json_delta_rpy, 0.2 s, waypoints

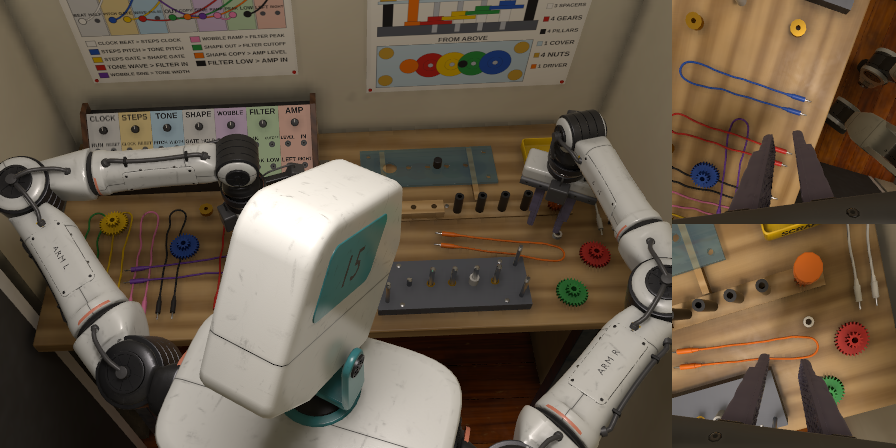R 607 -250 106, 5 0 -100, -10 -100 -1, 36. L 359 220 148, 0 0 -100, -70 -71 0, 23. Base. Camera -210 -135 1178, 54 20 -82, 30 -95 -3

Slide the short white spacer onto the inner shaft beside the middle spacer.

{"right": {"position": {"x": 28.6, "y": -23.7, "z": -16.7}, "rotation": {"roll": -0.4, "pitch": 1.3, "yaw": -5.2}}, "left": {"position": {"x": -0.1, "y": -0.2, "z": 0.0}, "rotation": {"roll": 0.0, "pitch": 0.1, "yaw": 0.0}}, "base": {"forward": -0.1, "left": 0.0, "turn_left": 0.0}}
